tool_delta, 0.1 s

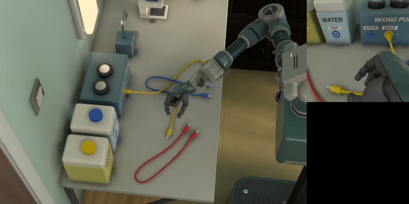R 6 1673 1000, -20 77 -61, -95 -1 31, 15, tips 15 26 125, 15 68 126, 6 43 74, -10 40 66, -21 39 59. Base. Camera 1736, -4 85 53, 100 4 0

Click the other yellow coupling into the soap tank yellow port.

R511503535500500500499t500500500i500501500m500500500r500500500l500500500 B500500500
